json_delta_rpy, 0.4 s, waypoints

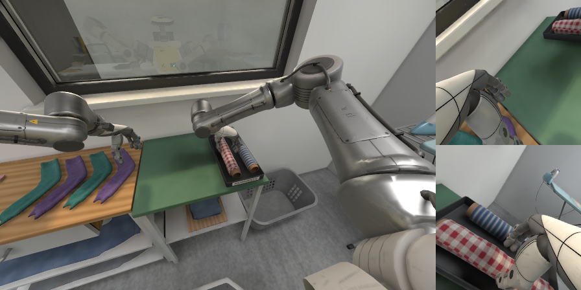R 628 -199 60, 1 0 -100, 0 -100 0, 51, tips 13 17 134, 25 85 136, 7 85 136, -11 85 131. L 625 196 127, -14 -1 -99, -92 37 12, 80, tips 11 -2 134, 24 -98 135, 7 -99 135, -11 -99 132. Base. Camera 139 -22 511, 74 -20 -64, -26 -97 0

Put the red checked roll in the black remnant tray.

{"right": {"position": {"x": -23.8, "y": 1.5, "z": 69.8}, "rotation": {"roll": 0.2, "pitch": 0.4, "yaw": 8.7}, "grip": 0.56, "thumb": {"thumb_x": -1.0, "thumb_y": -4.9, "thumb_z": 0.0}, "index": {"index_x": 0.0, "index_y": 4.0, "index_z": 0.0}, "middle": {"middle_x": 0.0, "middle_y": 4.0, "middle_z": 0.0}, "ring": {"ring_x": 0.0, "ring_y": 5.0, "ring_z": 0.0}}, "left": {"position": {"x": -1.1, "y": 0.9, "z": 0.5}, "rotation": {"roll": 0.1, "pitch": 0.6, "yaw": 0.6}, "thumb": {"thumb_x": -0.2, "thumb_y": -0.1, "thumb_z": 0.0}, "index": {"index_x": 0.0, "index_y": -0.2, "index_z": 0.0}, "middle": {"middle_x": 0.0, "middle_y": -0.2, "middle_z": 0.0}, "ring": {"ring_x": 0.1, "ring_y": -0.2, "ring_z": 0.0}}, "base": {"forward": 0.1, "left": 0.5, "turn_left": 0.0}}
